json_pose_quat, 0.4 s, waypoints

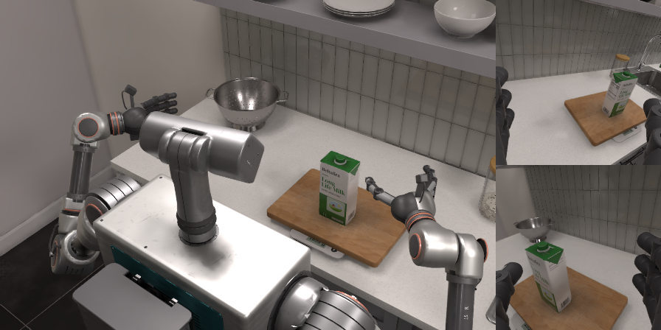R 557 -139 313, 74 67 -8, 67 -74 -1, 112, tips 0 -66 146, 23 64 147, 0 64 147, -23 64 147. L 428 436 358, 85 -52 -9, -52 -85 9, 126, tips 0 76 145, 23 -74 147, 0 -74 147, -23 -74 147. Base. Camera -425 -529 1149, 60 52 -61, 62 -78 -5
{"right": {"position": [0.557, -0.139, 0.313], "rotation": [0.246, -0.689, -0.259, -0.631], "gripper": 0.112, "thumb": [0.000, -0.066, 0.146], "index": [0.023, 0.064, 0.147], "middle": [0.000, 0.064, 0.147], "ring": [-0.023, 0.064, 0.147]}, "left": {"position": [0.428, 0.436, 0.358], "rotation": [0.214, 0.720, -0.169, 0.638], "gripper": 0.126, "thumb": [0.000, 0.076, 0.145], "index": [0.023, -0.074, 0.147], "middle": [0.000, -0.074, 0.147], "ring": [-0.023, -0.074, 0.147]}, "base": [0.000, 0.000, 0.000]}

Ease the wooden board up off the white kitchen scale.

{"right": {"position": [0.521, -0.069, 0.321], "rotation": [0.187, -0.671, -0.346, -0.628], "gripper": 0.087, "thumb": [0.000, -0.056, 0.145], "index": [0.023, 0.045, 0.147], "middle": [0.000, 0.045, 0.147], "ring": [-0.023, 0.046, 0.147]}, "left": {"position": [0.474, 0.384, 0.417], "rotation": [0.303, 0.755, -0.160, 0.559]}}
